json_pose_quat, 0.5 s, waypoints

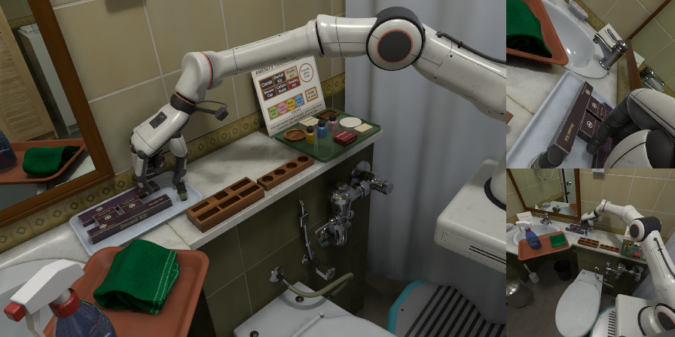R 723 511 36, 13 8 -99, 20 97 11, 30, tips 21 30 177, 21 102 178, 9 62 106, -14 57 94, -30 55 84. Base. Camera -34 878 577, 63 -55 -55, -71 -69 -12
{"arm": {"position": [0.723, 0.511, 0.036], "rotation": [0.059, 0.106, 0.991, 0.048], "gripper": 0.030, "thumb": [0.021, 0.030, 0.177], "index": [0.021, 0.102, 0.178], "middle": [0.009, 0.062, 0.106], "ring": [-0.014, 0.057, 0.094], "little": [-0.030, 0.055, 0.084]}, "base": [0.000, 0.000, 0.000]}

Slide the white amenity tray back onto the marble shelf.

{"arm": {"position": [0.722, 0.505, 0.029], "rotation": [0.060, 0.107, 0.991, 0.053], "middle": [0.009, 0.062, 0.105]}}
